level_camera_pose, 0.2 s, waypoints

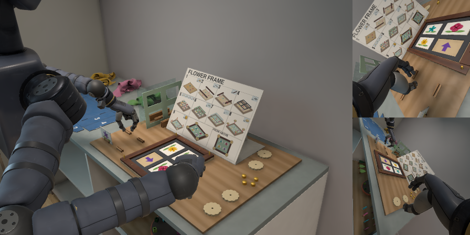R 8 541 691, 17 91 37, 0 -38 93, 48, tips 15 15 125, 23 78 126, 6 78 125, -10 40 66, -21 39 60. L -239 649 1227, 0 100 6, -98 1 -18, 19, tips 15 -30 124, 24 -63 125, 6 -64 125, -10 -40 66, -21 -39 60. Base. Camera 748, -2 44 90, 100 5 0
R502635423517591537500462593048t500500500i500500500m500500500r500500500l500500500 L440662557500600506402501482019t500500500i500500500m500500500r500500500l500500500 B500500500

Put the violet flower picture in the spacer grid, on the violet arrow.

Rm500499500 L432662560501600504406503467019
